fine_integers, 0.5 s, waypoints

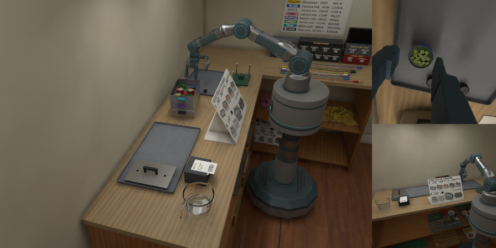R 740 -113 71, 0 0 -100, -100 8 0, 58. Base. Camera 160 1872 1116, 26 -78 -58, -96 -29 -3
73961,-11311,7103,21244,-23118,-74,5769,0,0,0

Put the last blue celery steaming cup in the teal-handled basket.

74012,-11359,3166,21245,-23125,-81,5768,1,-1,-2
